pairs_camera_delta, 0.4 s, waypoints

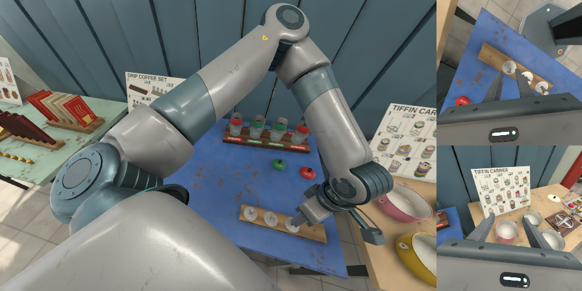R 610 108 329, 65 -10 75, 66 57 -50, 79. L 267 238 472, 0 66 75, -90 33 -28, 34. Base. Head 44 49. Camera 599, 0 -66 -75

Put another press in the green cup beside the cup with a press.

R: position x=+0 y=+0 z=+0 rotation rx=+0.0 ry=+0.0 rz=+0.1 | L: position x=+1 y=+40 z=+46 | base forward=+0 left=+0 turn_left=+0.0
